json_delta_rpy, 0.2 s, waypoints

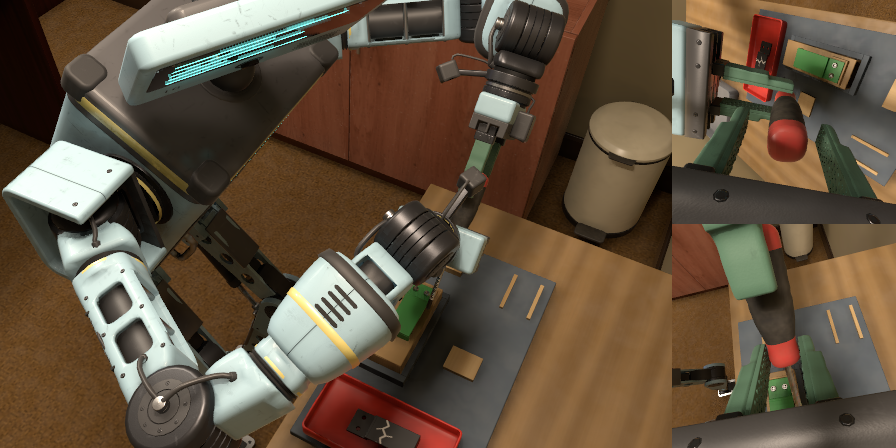R 496 -20 1053, 1 70 -71, 100 -1 1, 26. L 495 32 1103, 1 -66 -75, 0 75 -66, 60. Base. Camera 652 -632 1821, -31 56 -77, 88 48 0

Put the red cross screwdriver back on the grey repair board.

{"right": {"position": {"x": 14.2, "y": 6.5, "z": -15.0}, "rotation": {"roll": -6.9, "pitch": 0.2, "yaw": 0.0}, "grip": 0.00}, "left": {"position": {"x": -4.6, "y": 29.4, "z": 24.0}, "rotation": {"roll": 0.1, "pitch": 0.1, "yaw": -0.1}}, "base": {"forward": 0.0, "left": 0.2, "turn_left": 0.0}}
